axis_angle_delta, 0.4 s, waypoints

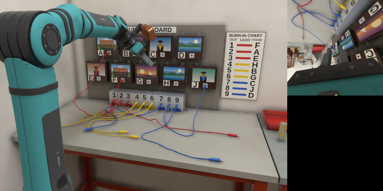R 716 -1 1075, 50 -47 -73, 70 72 1, 24. Camera -325 -465 1277, 86 41 -30, 43 -90 -1

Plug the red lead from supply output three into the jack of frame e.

position: -1.8 -13.7 -5.9; rotation: -0.08 -0.02 -1.00 30.2
